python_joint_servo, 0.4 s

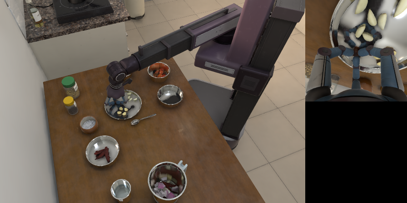R joints -59 116 131 -8 -84 -69, 449 591 769, 17 2 -98, -61 79 -9, 13, tips 0 -15 131, 12 7 132, -12 7 132. Torso joints 531. Camera -46 1189 1756, 26 -55 -80, -91 -41 -1
arm.servo_j([-1.024, 0.116, 0.131, -0.140, -1.466, -1.201])
arm.gripper.move(0.013)
arm.move_thumb(0.000, -0.015, 0.131)
arm.move_index(0.012, 0.007, 0.132)
arm.move_middle(-0.012, 0.007, 0.132)
torso.move(0.531)

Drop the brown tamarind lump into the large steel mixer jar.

arm.servo_j([-0.991, 0.126, 0.142, -0.037, -1.542, -1.242])
arm.gripper.move(0.016)
arm.move_thumb(0.000, -0.017, 0.131)
arm.move_index(0.013, 0.008, 0.132)
arm.move_middle(-0.013, 0.007, 0.132)
